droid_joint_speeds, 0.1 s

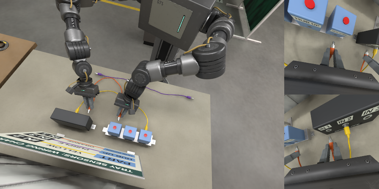R joints 97 22 -115 81 -37 -2 -43, 700 -114 54, 42 35 -83, 30 -92 -24, 13. L joints 106 4 -125 85 -47 -6 14, 650 43 54, 43 -12 -90, 30 -92 26, 13. Torso joints 713. Base. Camera 854 190 759, -46 -14 -88, -50 86 13

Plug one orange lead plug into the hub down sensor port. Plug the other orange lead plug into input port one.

[0.00, -0.02, 0.00, -0.04, 0.00, 0.02, -0.01, 1.00, -0.01, -0.01, 0.00, -0.03, 0.00, 0.01, -0.01, 1.00, 0.000, 0.000, 0.000, 0.00]
